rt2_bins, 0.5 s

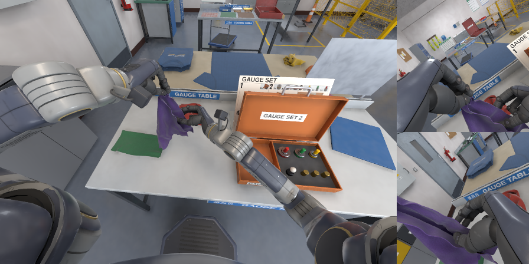R 462 108 236, 10 97 -22, 100 -10 0, 14, tips 15 32 124, 24 62 125, 6 62 125, -10 40 66, -21 39 60. L 442 137 363, 45 -22 -86, -85 19 -50, 0, tips 14 -43 124, 24 -48 125, 5 -50 124, -10 -43 56, -22 -42 51. Base. Head 5 52. Camera 108 8 607, 61 5 -79, 9 -100 0

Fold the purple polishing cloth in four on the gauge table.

0 128 128 128 128 128 128 217 128 128 128 128 128 128 128 128 128 128 128 128 128 128 128 128 128 128 128 128 128 255 128 128 128 128 128 128 128 128 128 128 128 128 128 128 128 128 128 128 128 128
